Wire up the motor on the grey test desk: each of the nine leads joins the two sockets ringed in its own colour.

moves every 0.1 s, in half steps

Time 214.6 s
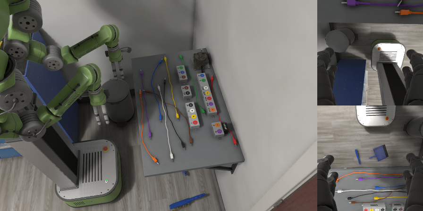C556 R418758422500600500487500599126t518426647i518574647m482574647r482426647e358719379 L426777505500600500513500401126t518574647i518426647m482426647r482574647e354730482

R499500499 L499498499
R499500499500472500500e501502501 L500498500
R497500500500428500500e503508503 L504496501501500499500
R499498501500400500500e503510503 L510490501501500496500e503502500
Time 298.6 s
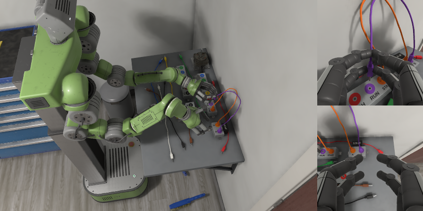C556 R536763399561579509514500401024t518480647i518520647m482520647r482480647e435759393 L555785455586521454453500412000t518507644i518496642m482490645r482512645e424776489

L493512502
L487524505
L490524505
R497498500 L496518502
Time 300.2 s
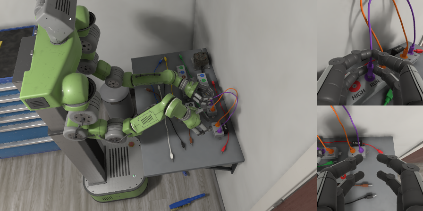C556 R536763399561579509514500401024t518480647i518520647m482520647r482480647e435759393 L552791456586520454453500412000t518507644i518496642m482490645r482512645e420779489

L496526502
L496536502
L496534502
L493536502
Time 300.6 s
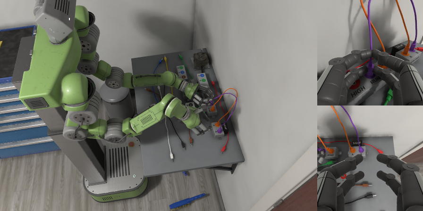C556 R535763399561579509514500401024t518480647i518520647m482520647r482480647e435759393 L552795456587519454453500412000t518507644i518496642m482490645r482512645e421780489

L494532503
hold
L493532502
hold
hold
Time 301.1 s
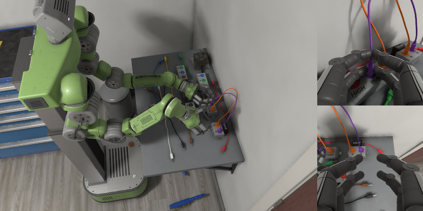C556 R535763399561578509514500401024t518480647i518520647m482520647r482480647e435759393 L552795456587518454453500412000t518507644i518496642m482490645r482512645e421780489

L494512503
L494496503
L496494502
hold
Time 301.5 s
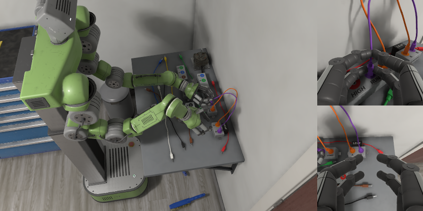C556 R536763399561579509514500401024t518480647i518520647m482520647r482480647e435759393 L552794456586521454453500412000t518507644i518496642m482490645r482512646e421780489

hold
hold
R507500498496494504500
R523504496492488509500 L496498502t500490495i500514492m500522488r500477488
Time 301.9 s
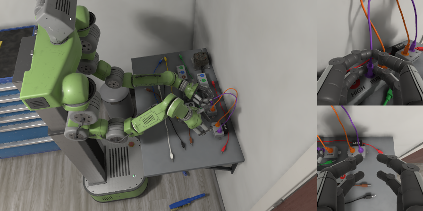C556 R537763399559580509517498401024t518480647i518520647m482520647r482480647e437758393 L552794456586521454453500412000t518507644i518496642m482490645r482512646e420779489

R535508495489480514500 Lt500502500i500498500m500506497r500493497
R544512494488474516500 Lt500510503i500487504m500494501r500505501
R548514493486472517500 Lt500512503i500485504m500492501r500507501
R548516493485472519500 L496498502i500485504m500492501r500507501
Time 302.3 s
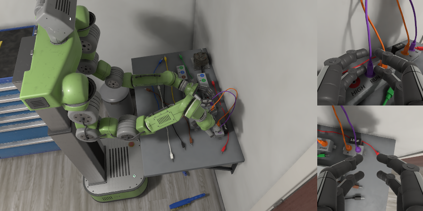C556 R547766397546588511536493407024t518480647i518520647m482520647r482480647e450752392 L551794456586521454453500412016t518517646i518485646m482484646r482517647e420779489

R548518493485472519500 L493494504i500493502m500496501r500504501
R545520493486472517500 L485488508t500501500i500498500m500499500r500501500
R542524493485470516500 L471476514i500501500
R539528496485470516500 L460464520t500501500i500499500m500499500r500501500
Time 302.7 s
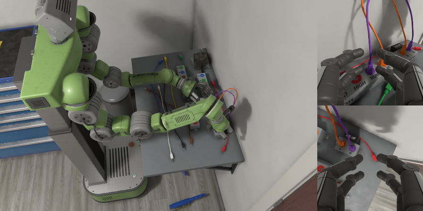C556 R557772396531595509557490418024t518480647i518520647m482520647r482480647e465744391 L547791459586521454453500412022t518519646i518481647m482481647r482519647e417779490

R535534498485472516500 L451456523502494507500
R531538496484472517500 L448454526503486517500
R524544498484472517500 L453456524504480525500t500501500m500499500r500501500
R520548499486472517500 L457458523504476528500
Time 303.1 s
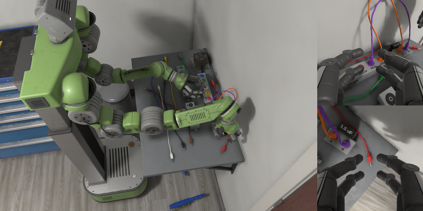C556 R563781395515599503574491433024t518480647i518520647m482520647r482480647e478738392 L537782464587534465464496407024t518520647i518480647m482480647r482520647e407774490

R513554501486472517500 L458458521505474530500
R506554503485474516500 L460460522505474530500
R500554503489482509500e520518511 L460462522505474530500
R499546501496492502500 L460460522505474530500
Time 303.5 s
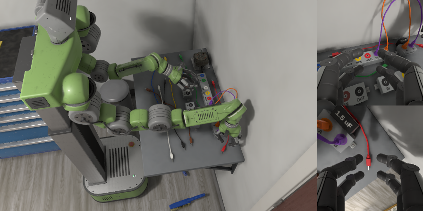C556 R565793395505600497585494447024t518480647i518520647m482520647r482480647e485738394 L528774469583554483483494402025t518520647i518480647m482480647r482520647e404766490

R496528502 L458460521505474530500e520474497
R497508500500500500500 L458462521507476531500e532484495
L460462522507476531500e544486492
L462464522505474530500e546482489
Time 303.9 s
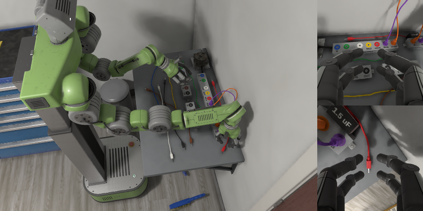C556 R565795395504600497585494447024t518480647i518520647m482520647r482480647e485740395 L519767475571571499503496400025t518520647i518480647m482480647r482520647e409762489

L468468519505478527500e543482486
L474476514505484521500e538484489
L483486509503490511500e524492492
hold
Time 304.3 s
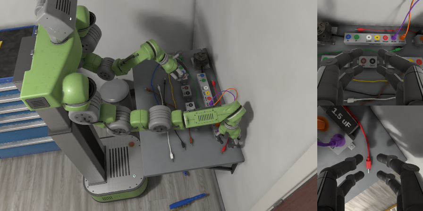C556 R565795395505600497585494447024t518480647i518520647m482520647r482480647e485740395 L515763478562578508514500401025t518520647i518480647m482480647r482520647e415759487

hold
hold
R496524502503496503500
R496550502506490508500
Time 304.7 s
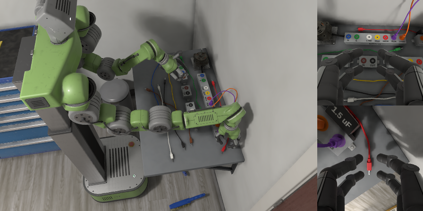C556 R564799395503600498586497449024t518480647i518520647m482520647r482480647e485740394 L515763478562578508514500401025t518520647i518480647m482480647r482520647e415759487

R496552502504492507500
R497538500t500502500i500497500m500497500r500503500
R497528500500498500500t500504499i500494498m500495499r500505499
R497518500t500502500i500498500m500498500r500502500
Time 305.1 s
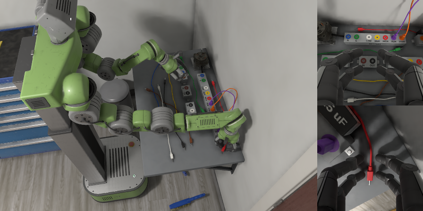C556 R564807395500600500588500452018t518483646i518516646m482517646r482483646e487742394 L515763478562578508514500401025t518520647i518480647m482480647r482520647e415759487

R497508500m500499500
hold
Ri500501500
Rt500502500i500497500m500498500r500502500
Rt500505500i500495500m500495500r500505500
hold
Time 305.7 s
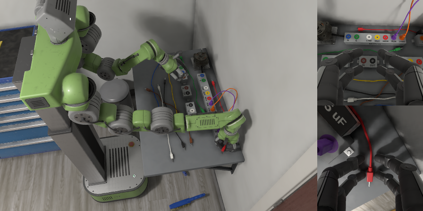C556 R564808395500600500588499452014t518485647i518515647m482516647r482485646e487742394 L515763478562578508514500401025t518520647i518480647m482480647r482520647e415759487

Rt500505500i500495500m500495500r500505500
Rt500505500i500495500m500495500r500505500
Rt500505500i500495500m500499500r500500499
Rt500505500i500495500m500500499r500500499
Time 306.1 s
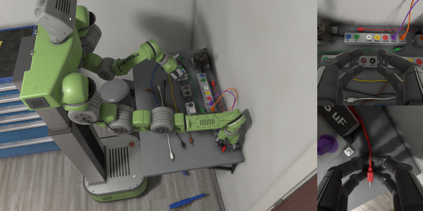C556 R565808395500600499588499452002t518491647i518509647m482513647r482487647e487742394 L515763478562578508514500401025t518520647i518480647m482480647r482520647e415759487

Rt500505500i500494500
R496502502t500505500i500494500
R496496502t500506499i500493499r500499500
R496490504t500503499i500496498m500499500r500501500
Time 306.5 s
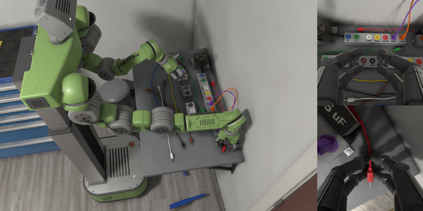C556 R565807395501600500588499452000t518494648i518508648m482514646r482486646e487742394 L515763478562578508514500401025t518520647i518480647m482480647r482520647e415759487

R499478504t500512494i500482491m500486495r500514495
R500466506t500521488i500471482m500474487r500526487
R500462506t500526484i500463475m500467481r500533481
R499466504t500524485i500465476
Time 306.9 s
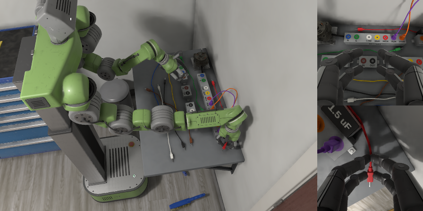C556 R565802396500600499588499452000t518496647i518506647m482511646r482489646e487739394 L515763478562578508514500401025t518520647i518480647m482480647r482520647e415759487

R499478501m500469482r500531482
hold
hold
hold
R497486492 L493492534500500503500e507502507
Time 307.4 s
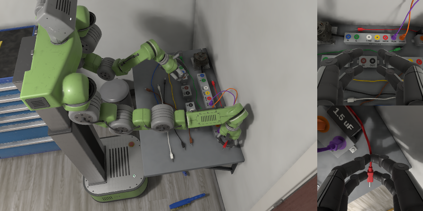C556 R565799396500600499588500452000t518496647i518506647m482511646r482489646e487738394 L515763478562578508514500401025t518520647i518480647m482480647r482520647e415759487

R496470477501500499500 L488486568499500504500
R496446461508498497500 L486484583497500506500
R494426451515496495500 L486484583500500506500
R494414448524494492500 L487484581500500506500
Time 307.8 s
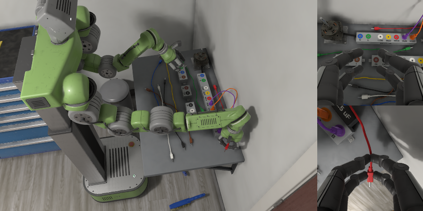C556 R565789389503600505588500453000t518496647i518506647m482511646r482489646e486734389 L513760494558581507513499401025t518520647i518480647m482480647r482520647e416757490

R493412452531490491500 L487486575500500506500
R493410461535488489500e497460445 L492490547
R493406469536488490500e498456446 L496496516
R492404476536488490500
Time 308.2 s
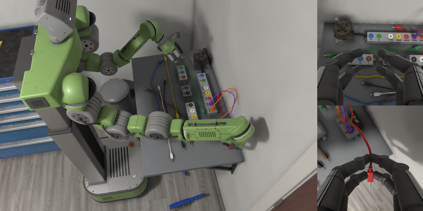C556 R564769381509595530592504461000t518496647i518506647m482511646r482489646e485726377 L511758504556582507513500401025t518520647i518480647m482480647r482520647e416755492

R492406482536490490500e500452453 Le535534503
R491406489535490489500
R491404495535488489500e503462462
R491404497536488488500e506468462 L497498503
